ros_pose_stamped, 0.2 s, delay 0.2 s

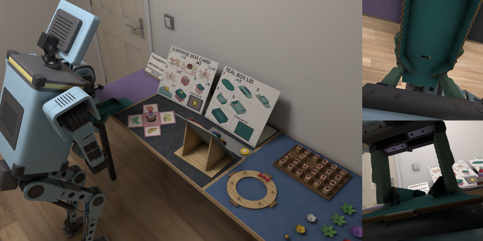R 344 82 816, 85 1 53, 2 -100 0, 101. L 290 83 823, 0 0 -100, -1 -100 0, 77. Base. Camera -290 -1365 1917, 51 60 -62, 75 -66 -3
right_pose: {position: {x: 0.3445, y: 0.0821, z: 0.8165}, orientation: {x: -0.485, y: -0.003, z: -0.875, w: 0.009}}
right_gripper: {position: 0.1015}
left_pose: {position: {x: 0.2900, y: 0.0830, z: 0.8235}, orientation: {x: -1.000, y: 0.006, z: -0.001, w: 0.001}}
left_gripper: {position: 0.0770}
base: {forward: 0.0000, left: 0.0000, turn_left: 0.000}

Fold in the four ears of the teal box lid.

right_pose: {position: {x: 0.3442, y: 0.0823, z: 0.8167}, orientation: {x: -0.484, y: -0.003, z: -0.875, w: 0.009}}
right_gripper: {position: 0.0954}
left_pose: {position: {x: 0.2904, y: 0.0828, z: 0.8235}, orientation: {x: -1.000, y: 0.006, z: -0.002, w: 0.001}}
left_gripper: {position: 0.0397}
base: {forward: 0.0000, left: -0.0001, turn_left: 0.000}
